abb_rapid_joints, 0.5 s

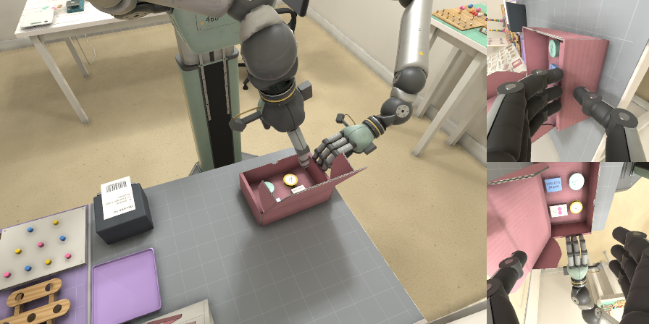R joints 122 28 -115 101 -57 35 -6, 517 -52 266, -8 31 -95, -99 5 10, 105, tips 0 -61 145, 23 60 147, 0 61 147, -23 61 147. L joints 76 56 -107 99 -23 34 46, 490 106 69, -5 -86 -52, 3 52 -86, 12, tips 0 16 145, 23 -14 147, 0 -14 147, -23 -14 147. Torso joints 732. Base. Camera 846 -313 686, -58 27 -77, 45 89 -2
T_ROB_R: MoveAbsJ [121.9,27.9,-114.9,101.2,-57.2,34.8,-6.2], vmax, fine, tool0;
T_ROB_R: g_MoveTo 104.6;
T_ROB_R: Set_thumb [0.0,-61.2,145.0];
T_ROB_R: Set_index [23.0,60.5,146.7];
T_ROB_R: Set_middle [0.0,61.1,146.7];
T_ROB_R: Set_ring [-23.0,61.0,146.7];
T_ROB_L: MoveAbsJ [75.9,56.0,-107.1,98.7,-23.5,33.8,45.9], vmax, fine, tool0;
T_ROB_L: g_MoveTo 12.4;
T_ROB_L: Set_thumb [0.0,15.8,144.9];
T_ROB_L: Set_index [23.0,-14.3,146.6];
T_ROB_L: Set_middle [0.0,-14.2,146.7];
T_ROB_L: Set_ring [-23.0,-14.2,146.8];
Set_torso [732.0];
Set_base [0.0,0.0,0.0];

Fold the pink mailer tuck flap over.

T_ROB_R: MoveAbsJ [125.9,9.2,-122.3,78.7,-66.2,48.3,-16.7], vmax, fine, tool0;
T_ROB_R: g_MoveTo 109.3;
T_ROB_R: Set_thumb [0.0,-64.3,144.9];
T_ROB_R: Set_index [23.0,62.8,146.5];
T_ROB_R: Set_middle [0.0,63.1,146.8];
T_ROB_R: Set_ring [-23.0,63.3,147.0];
T_ROB_L: MoveAbsJ [75.8,55.5,-107.4,98.5,-23.8,32.8,46.0], vmax, fine, tool0;
T_ROB_L: g_MoveTo 0.4;
T_ROB_L: Set_thumb [0.0,15.5,145.4];
T_ROB_L: Set_index [23.0,-6.2,143.8];
T_ROB_L: Set_middle [0.0,-6.3,143.9];
T_ROB_L: Set_ring [-23.0,-7.2,143.8];
